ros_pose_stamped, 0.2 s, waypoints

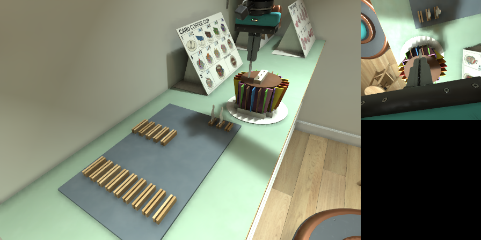R 529 -262 232, 0 1 -100, 97 -23 0, 2. Camera 502 420 462, 31 -76 -57, -94 -34 -5
pose: {position: {x: 0.5291, y: -0.2621, z: 0.2321}, orientation: {x: -0.784, y: -0.620, z: -0.004, w: 0.003}}
gripper: {position: 0.0021}

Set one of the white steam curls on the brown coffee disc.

pose: {position: {x: 0.5037, y: -0.3143, z: 0.2228}, orientation: {x: -0.782, y: -0.623, z: 0.000, w: 0.001}}
gripper: {position: 0.0000}
